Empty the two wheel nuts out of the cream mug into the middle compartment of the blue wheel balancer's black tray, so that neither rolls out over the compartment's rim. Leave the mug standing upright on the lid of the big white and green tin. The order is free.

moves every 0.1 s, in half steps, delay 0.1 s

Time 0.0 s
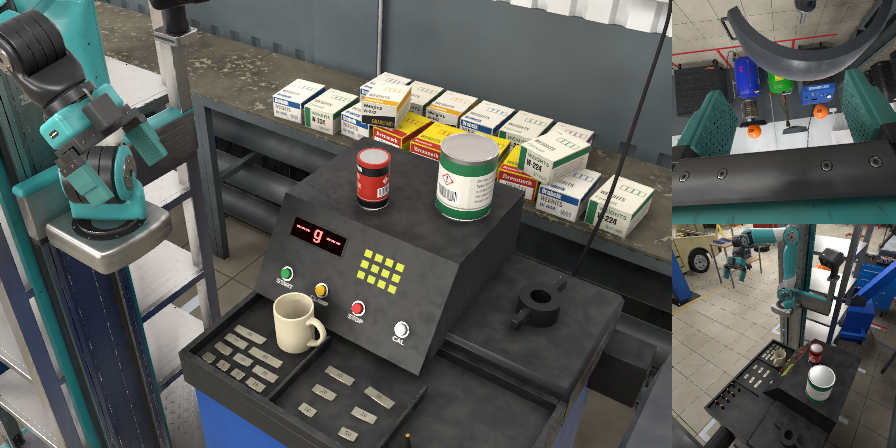C536 R440621436555580475545497589094e399577519

hold
R500496500
R500484500e500484500
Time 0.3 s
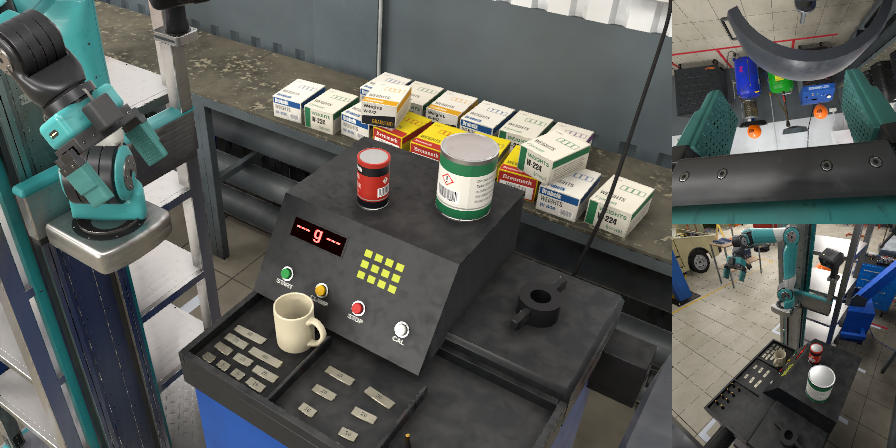C536 R440621436555580475545497589094e399577519

R500470500e500468500
R500456500e500456500
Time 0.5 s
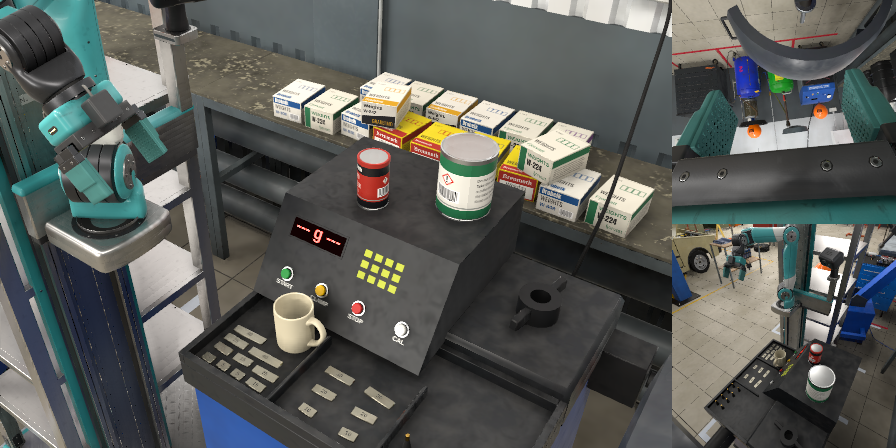C536 R440617436555580475545497589094e399574519

R500448500e500456498
R500446500e500456498
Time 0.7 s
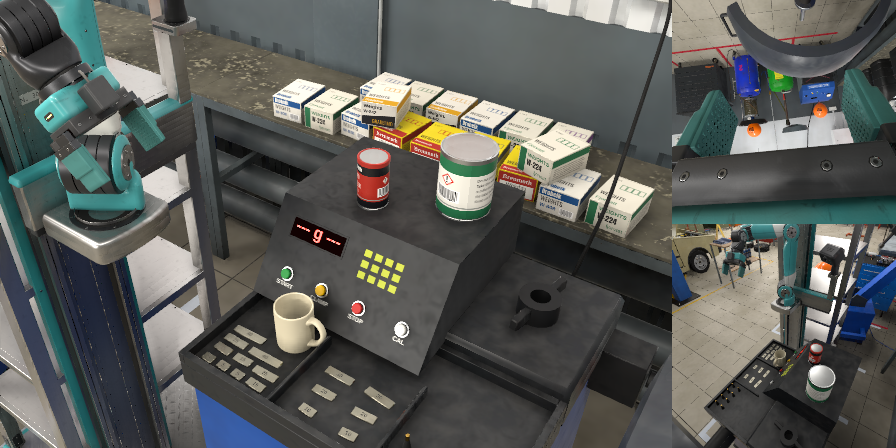C536 R440611436555580475545497589094e399569518

R500452500e500456500
R500454500e500456500
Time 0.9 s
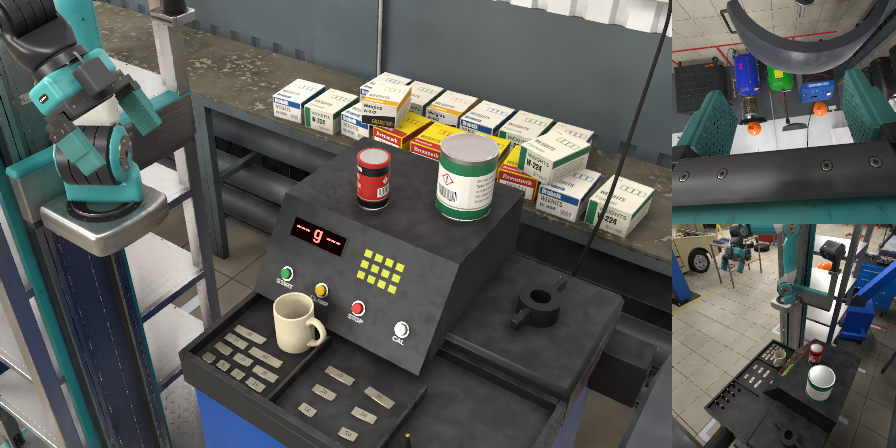C536 R440606436554580475545497589094e399565518

R500458500e500456500
R500456500e500456500
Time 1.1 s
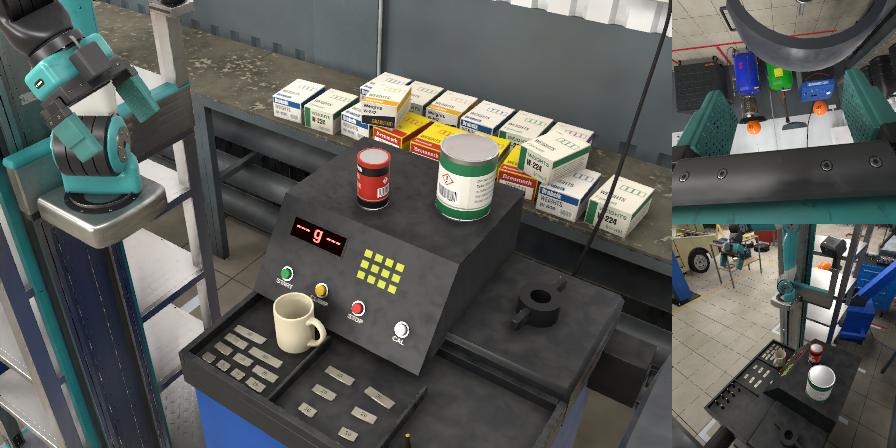C536 R440603436555580475545497589094e399560518

R500458500e500456500
R500458502e500458502
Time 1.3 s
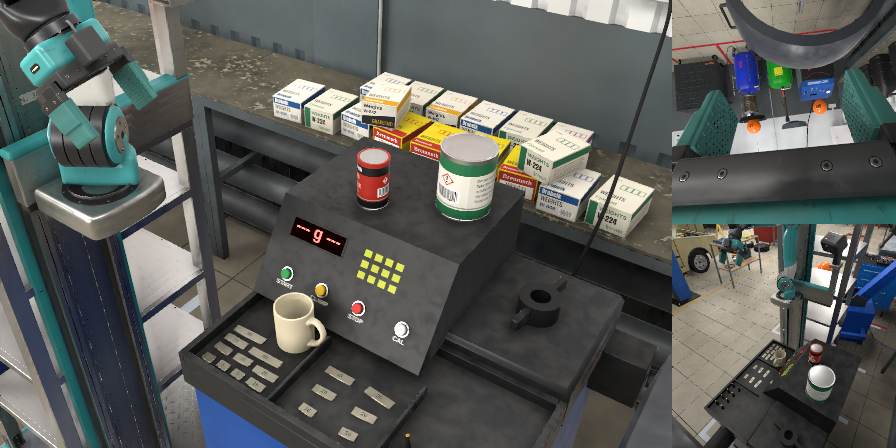C536 R440598436555580475545497589094e399556518

R500458500e500456502
R500464500e500456502
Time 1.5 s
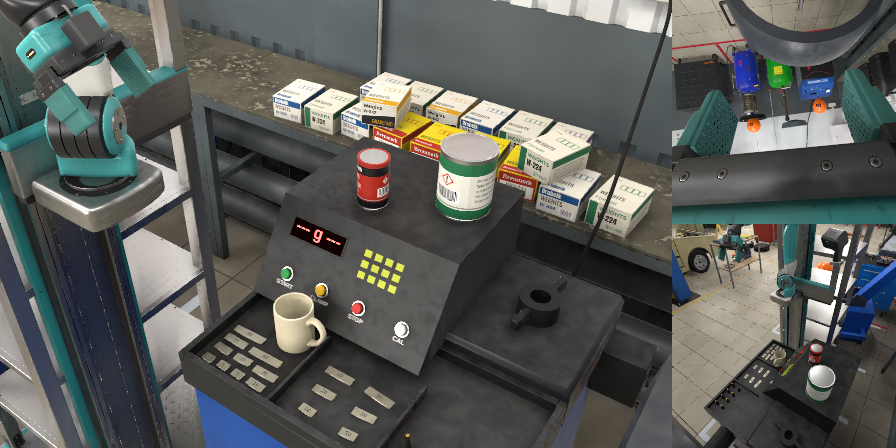C536 R440593436555580475545497589094e399551518

R500480500e500466502
hold
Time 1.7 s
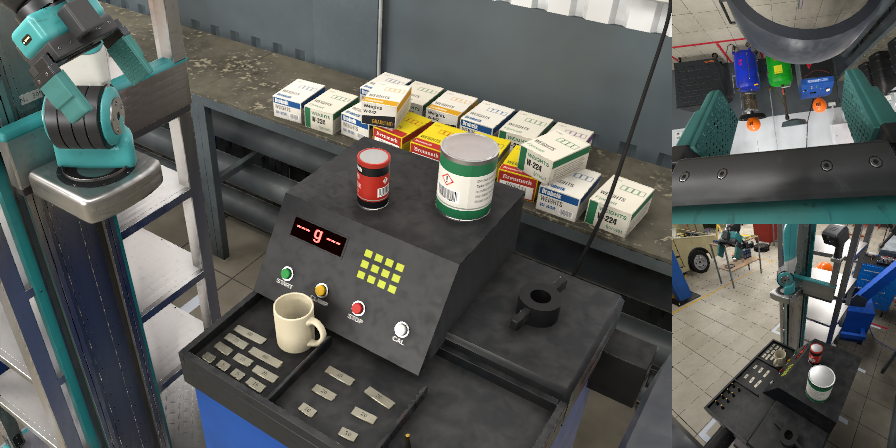C536 R440591436555580475545497589094e399547519

hold
hold
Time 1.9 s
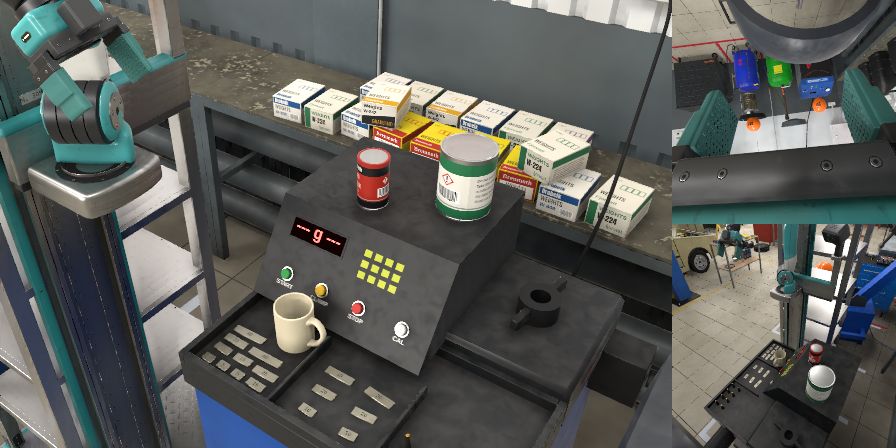C536 R440591436555580475545497589094e399547519

hold
hold
R516512499492486502500
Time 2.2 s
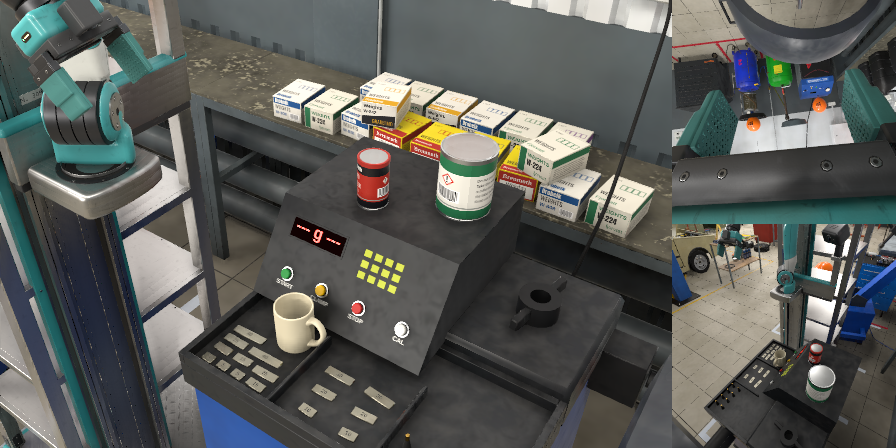C536 R440591436555580475545497589094e399547519

R534528499482470505500
R550548498474456507500
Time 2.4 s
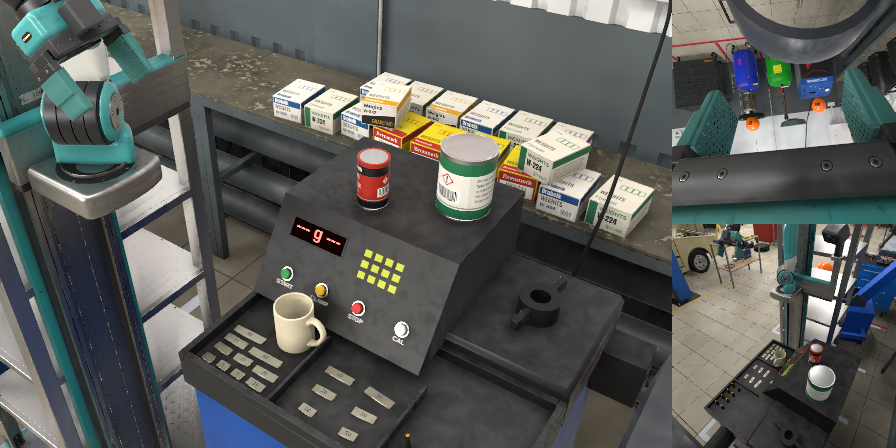C536 R442593436555580476539501592094e399547518

R552558496470450507500
R554570494466444507500
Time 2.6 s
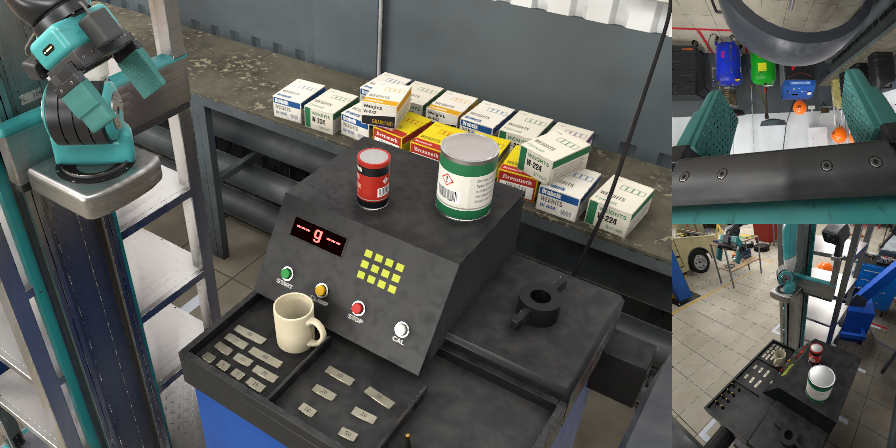C536 R449600435557579478519513597094e398547515

R554580494462440508500
R550586496460438508500
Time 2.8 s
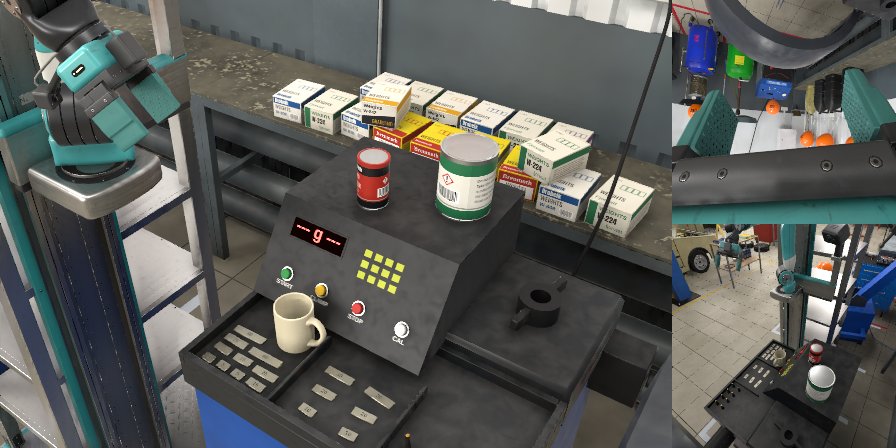C536 R454608434559578480497526596094e399546510

R548590496460436508500
R544596498458436506500
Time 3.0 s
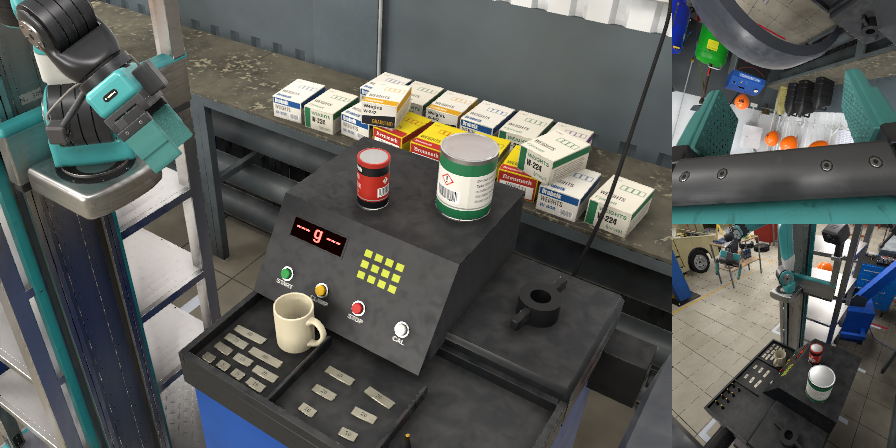C536 R458615434561578482481536591094e400547504

R540598502458436504500
R534596508458438504500
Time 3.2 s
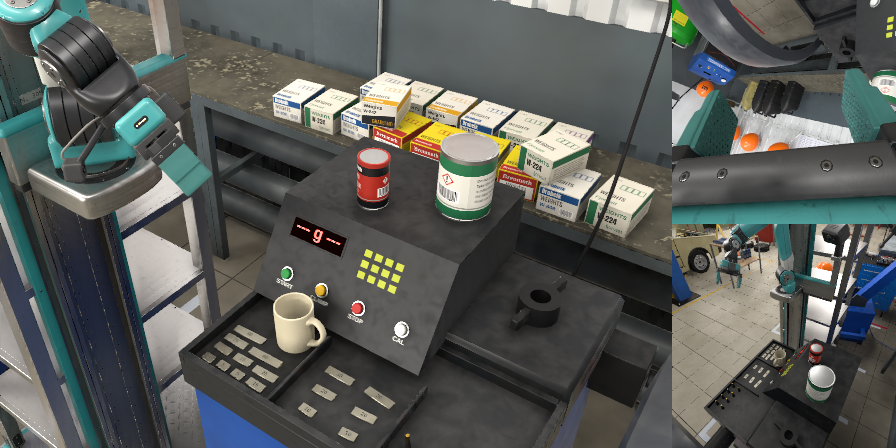C536 R463627434563576486455550574094e403548496

R532600511458438504500
R529602517458438502500
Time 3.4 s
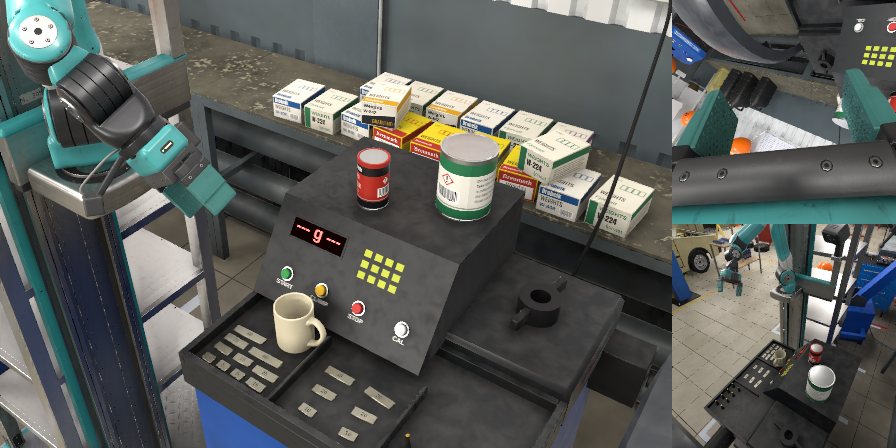C536 R467638435564576489440559553094e406550488

R525602519458440502500
R523602525458440500500
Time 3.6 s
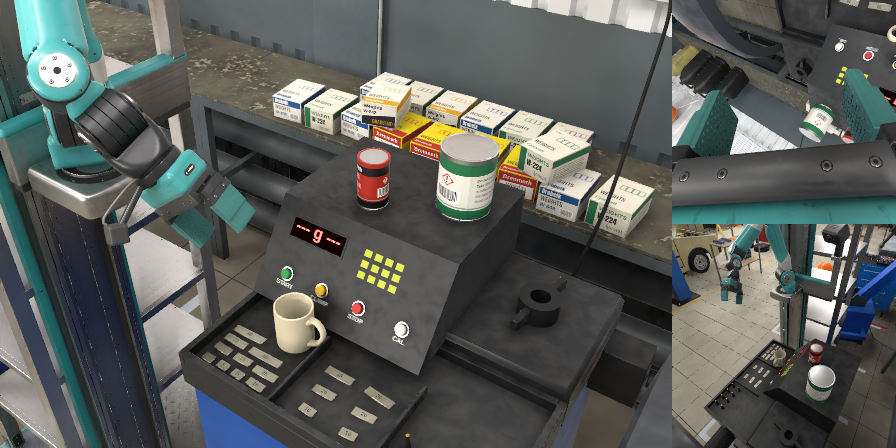C536 R469646436566575492432564536094e410553480

R521604529456438500500
R516604535458438500500
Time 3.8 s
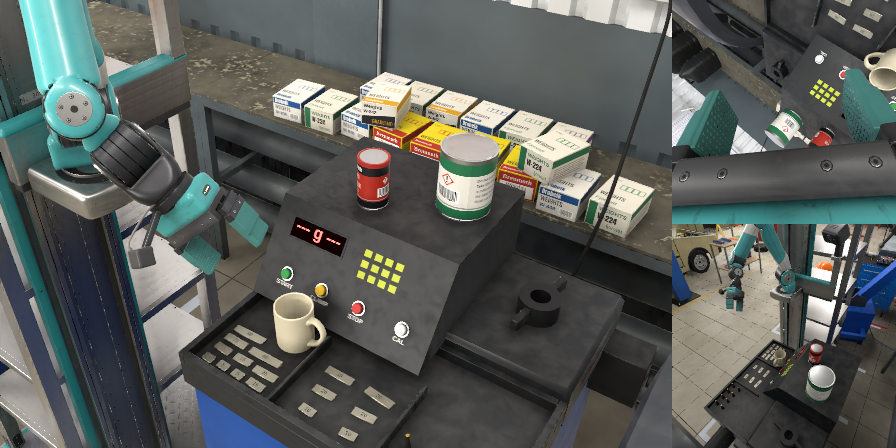C536 R472659439567574495426567504094e414557471

R512606542456438498500
R508604546456440496500
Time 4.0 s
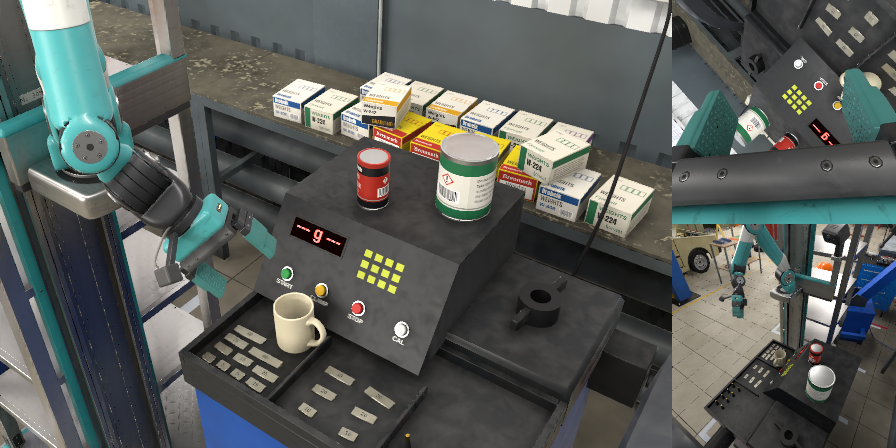C536 R473668442567574499427566484094e419564462

R504604552456440496500
R503606558456438496500
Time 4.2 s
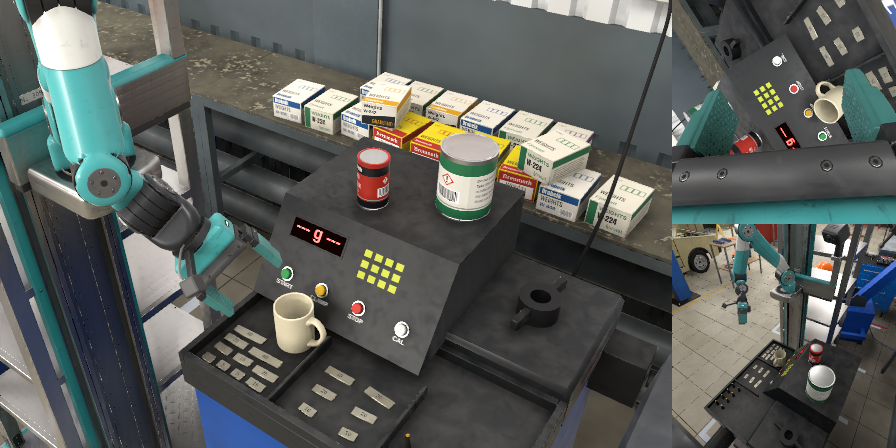C536 R474679447568573501434563458094e424572453

R499602562458440494500
R493606570456438494500
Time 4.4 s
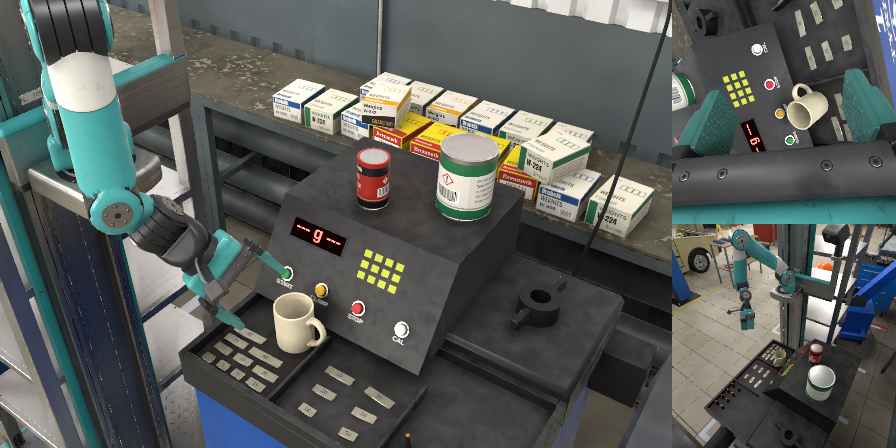C536 R475689453569573505447555436094e429583445

R489604575456440492500
R484602581456440490500
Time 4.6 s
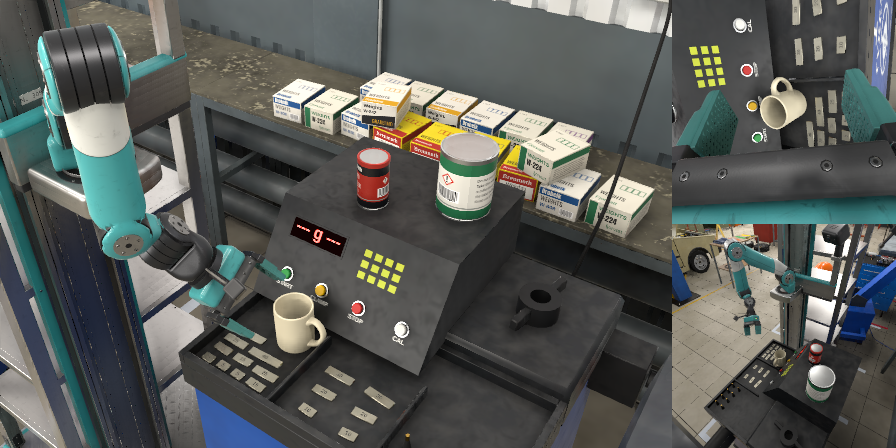C536 R474700461569572509464544418094e433597439

R478600585458440490500
R474596589460444490500
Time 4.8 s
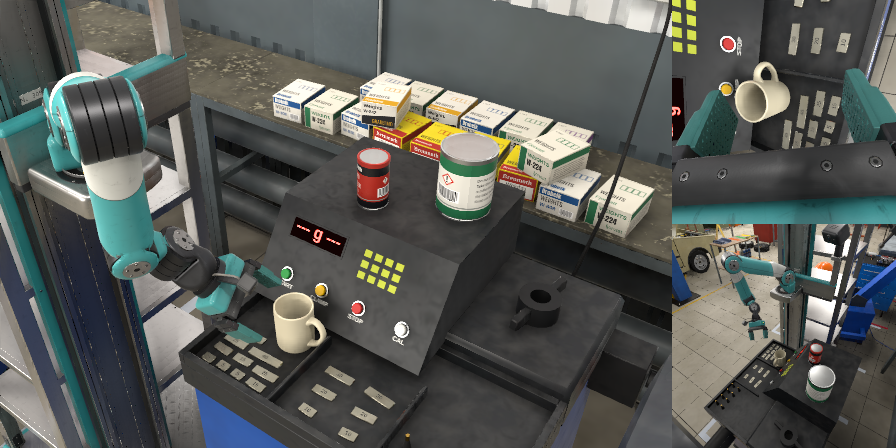C536 R473711469569571512484532407094e436613434

R472586585464450490500
R471572577470458491500
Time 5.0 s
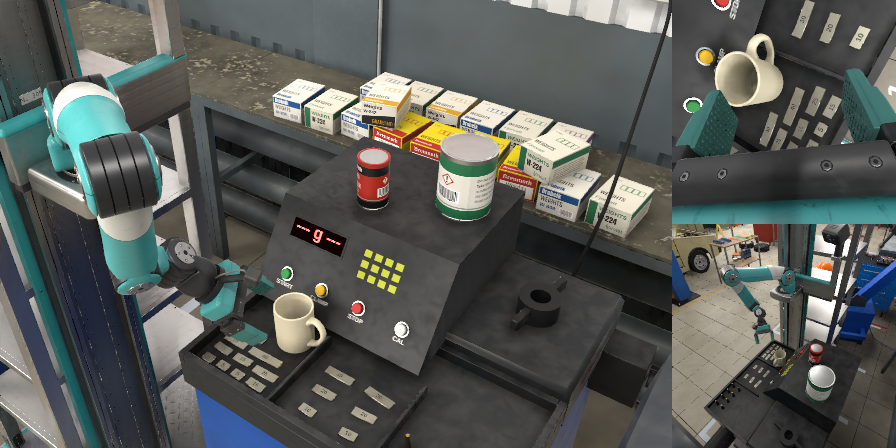C536 R470723481568571516508515401094e438629431

R473558567476468493500
R476546555482476495500
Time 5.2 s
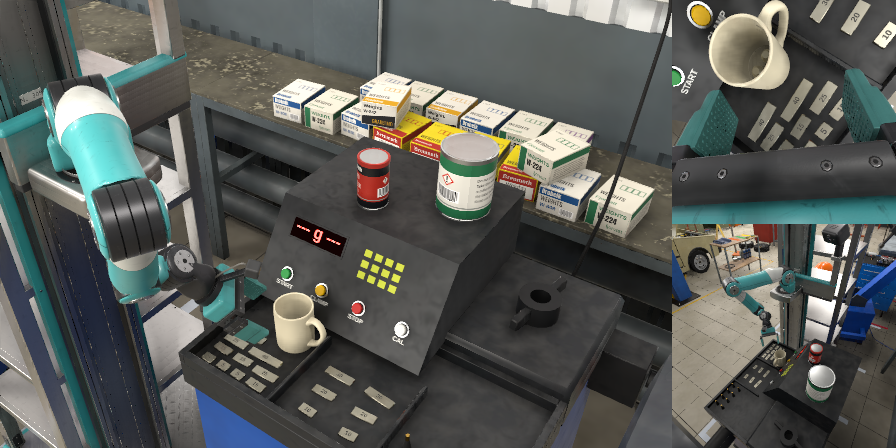C536 R468728486568571518518508402094e438642432

R480536543488482497500
R489520525494490498500
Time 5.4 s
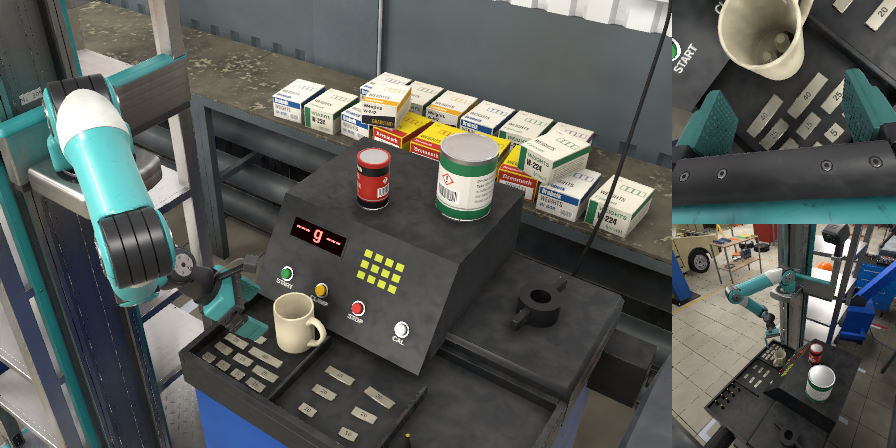C536 R465732492568571519525502403094e437650432

hold
hold
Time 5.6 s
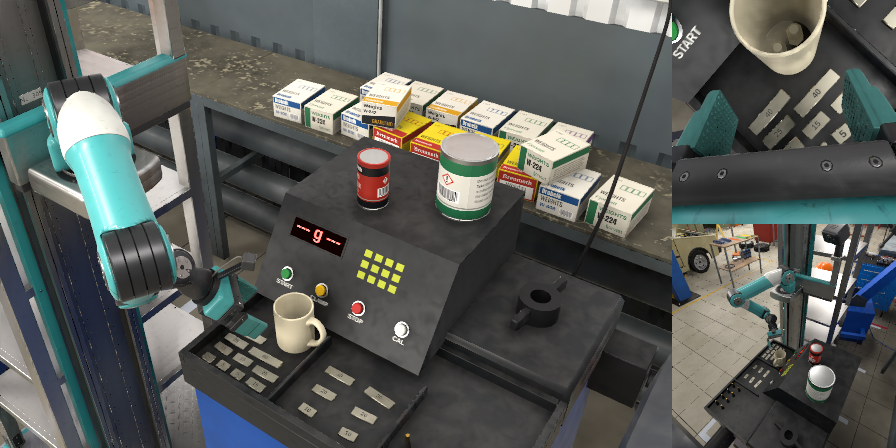C536 R464734494568571520528500404094e437652433

R500500500
R502502500
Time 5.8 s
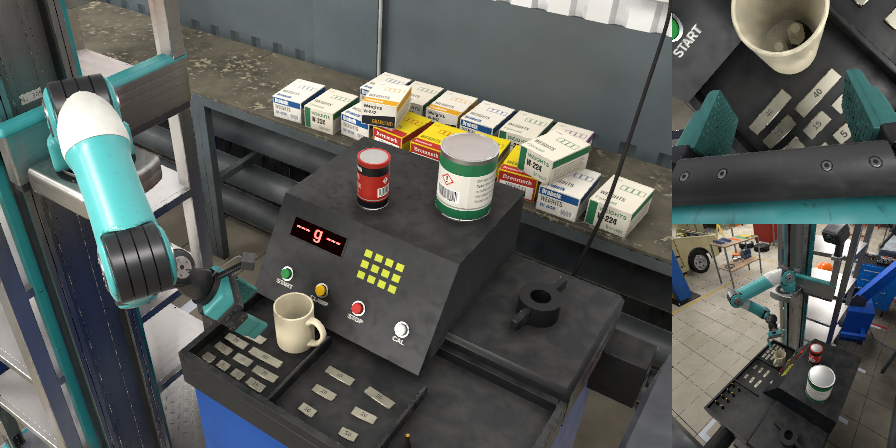C536 R464734494567571520528500404094e436652433

R510508502
R522516501
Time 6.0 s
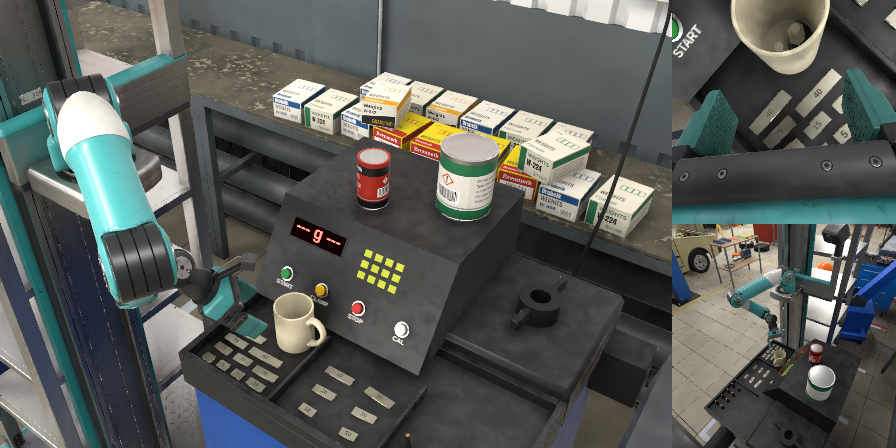C536 R466735494567571520528500404094e438652433

R530524505
R534530505
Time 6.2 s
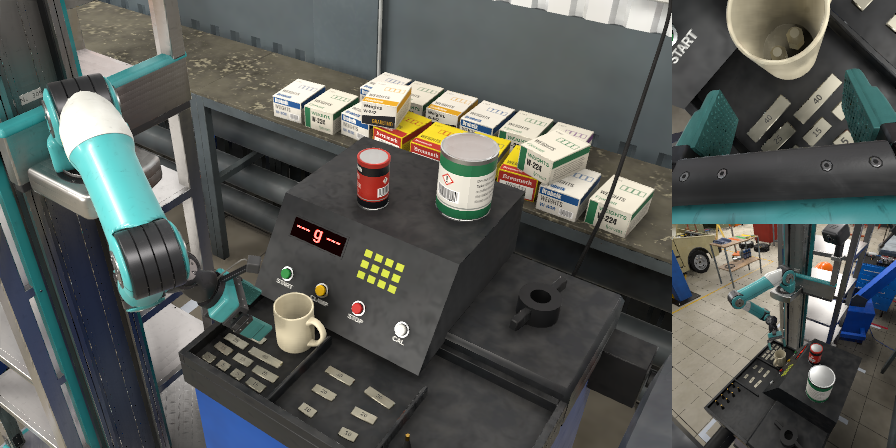C536 R468737494568571520528500404094e443652436

R536534508
R534534508
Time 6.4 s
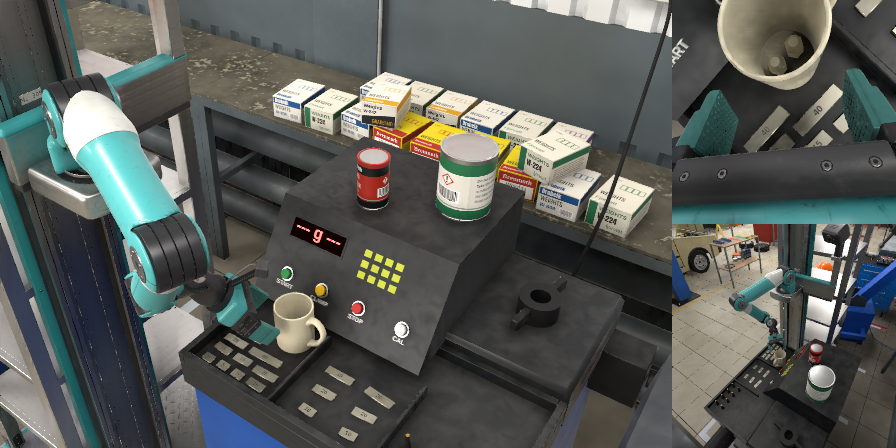C536 R473742495568571520528500404094e449653440

R530530509
R524526507
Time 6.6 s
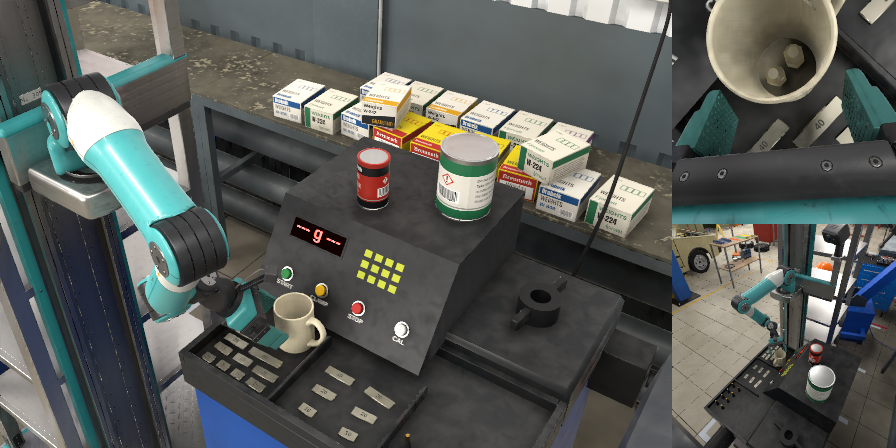C536 R476745496568571520528500404094e454654444

R520522507
R516516505
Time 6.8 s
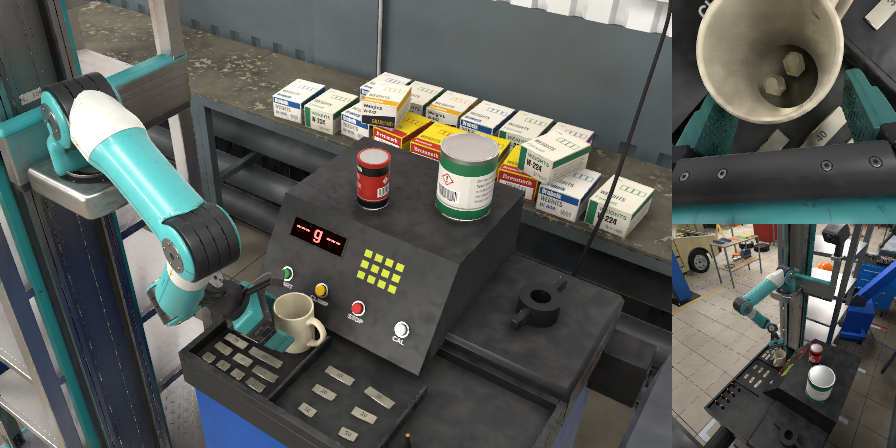C536 R478747496567571520528500404094e457654447

R510508504
hold
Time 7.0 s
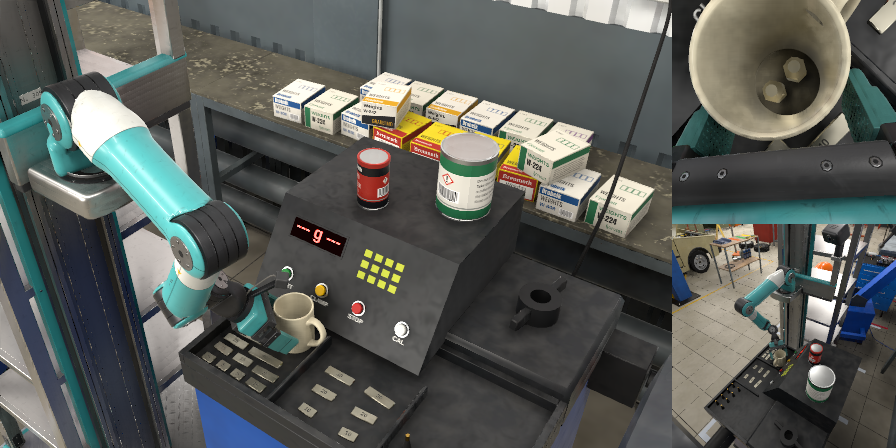C536 R479748497567571520528500404094e459654449

R500500500
R500500500500500500472
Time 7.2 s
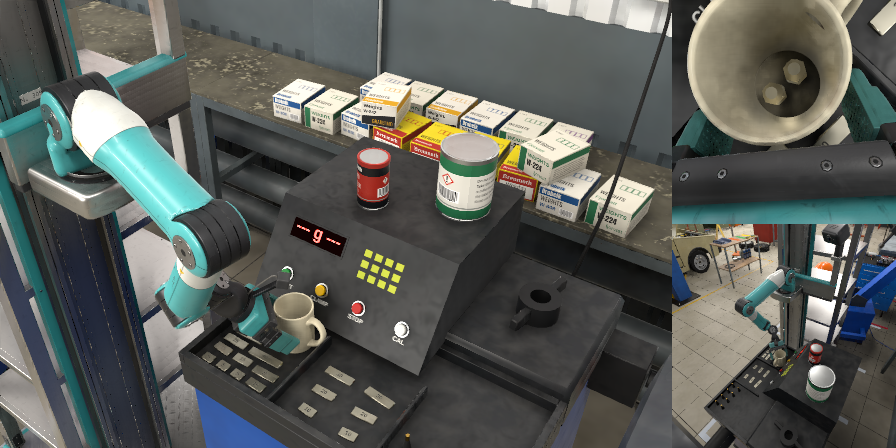C536 R479748497567571520528500404094e459654449

hold
hold
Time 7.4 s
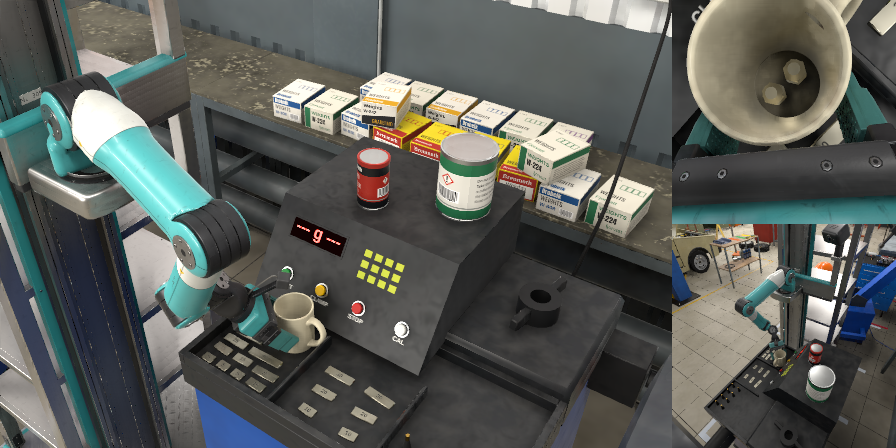C536 R479748497567571520528500404076e459654449

hold
R500498500
R500486500
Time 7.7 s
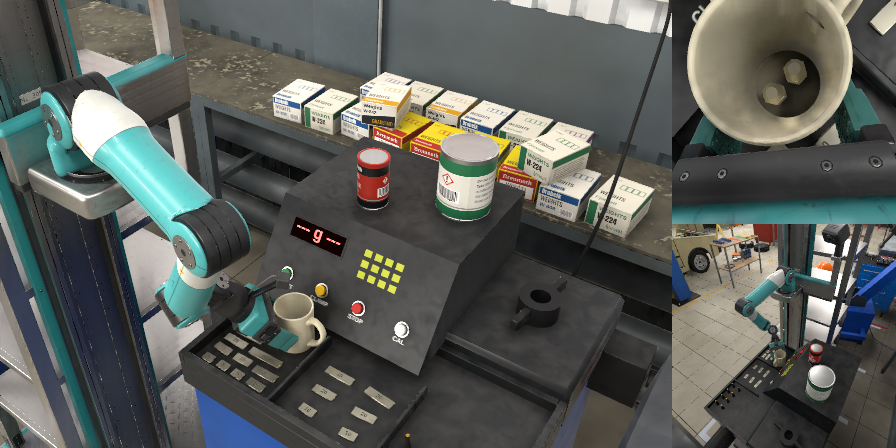C536 R479748497567571520528500404076e459654449

R500472500
R500460500
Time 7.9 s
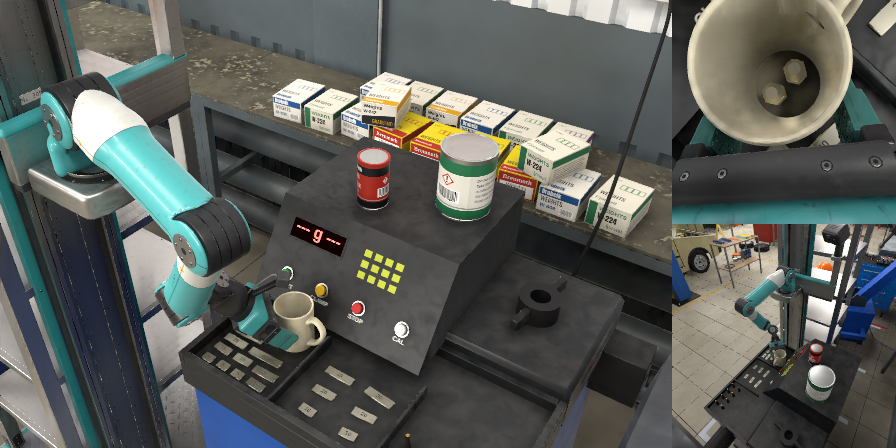C536 R479745497567571520528500404076e459652449

R500458500
R500458500
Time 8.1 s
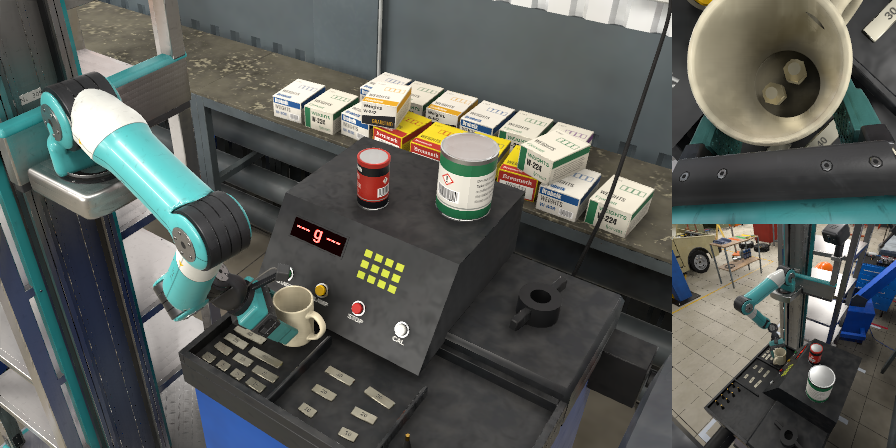C536 R479741497567571520528500404076e459649448

R500466500
R500480500
